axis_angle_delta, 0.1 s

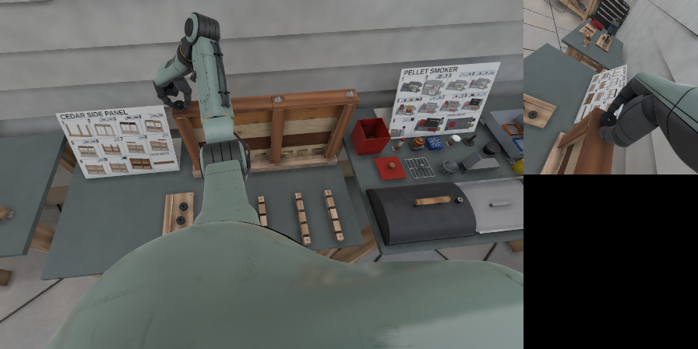R 762 -25 1092, 0 0 -100, 47 88 0, 17, tips 20 32 149, 20 82 151, 8 53 90, -13 48 80. Base. Head -24 60. Camera 91 -27 1688, 46 -20 -87, -40 -92 0

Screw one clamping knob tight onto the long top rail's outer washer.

position: 0.0 0.0 0.0; rotation: 0.00 0.00 -1.00 2.5; gripper: 0.0; thumb: 0.1 1.2 -0.3; index: 0.2 -1.7 -0.4; middle: 0.0 0.0 -0.3; ring: 0.0 0.0 -0.3
base: 0.0 0.0 0.0
